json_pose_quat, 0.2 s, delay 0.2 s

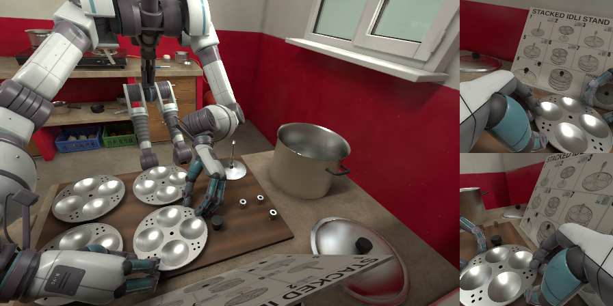R 905 -256 36, -29 52 -80, 78 62 12, 32, tips 23 31 154, 34 83 155, 10 83 155. L 811 -98 36, 36 -58 -73, -91 -40 -13, 30, tips 22 -33 154, 34 -83 155, 10 -84 155. Base. Camera 1163 -236 480, -68 45 -58, 50 86 8
{"right": {"position": [0.905, -0.256, 0.036], "rotation": [0.253, -0.397, -0.862, -0.186], "gripper": 0.032, "thumb": [0.023, 0.031, 0.154], "index": [0.034, 0.083, 0.155], "middle": [0.010, 0.083, 0.155]}, "left": {"position": [0.811, -0.098, 0.036], "rotation": [0.148, 0.766, -0.527, 0.336], "gripper": 0.030, "thumb": [0.022, -0.033, 0.154], "index": [0.034, -0.083, 0.155], "middle": [0.010, -0.084, 0.155]}, "base": [0.000, 0.000, 0.000]}

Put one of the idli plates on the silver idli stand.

{"right": {"position": [0.900, -0.247, 0.033], "rotation": [0.254, -0.398, -0.862, -0.186], "gripper": 0.031, "thumb": [0.026, 0.032, 0.154], "middle": [0.010, 0.084, 0.155]}, "left": {"position": [0.815, -0.106, 0.033], "rotation": [0.149, 0.766, -0.528, 0.336], "thumb": [0.024, -0.033, 0.154], "index": [0.034, -0.084, 0.155]}}
